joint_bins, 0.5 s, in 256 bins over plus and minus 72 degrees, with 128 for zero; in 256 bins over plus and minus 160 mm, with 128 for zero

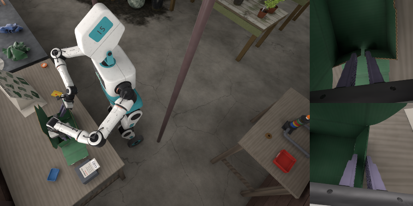R joints 76 29 -107 114 -150 74 -80, 494 -77 67, 60 5 -80, 3 -100 -5, 21. L joints 76 30 -88 85 78 -83 -34, 508 144 78, 2 0 -100, -100 -1 -2, 22. Torso joints 392. Base. Camera 278 771 1329, -34 -39 -85, -85 52 10

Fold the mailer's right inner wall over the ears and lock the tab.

124 126 124 125 121 130 131 31 128 128 128 128 128 128 128 49 128 128 128 128
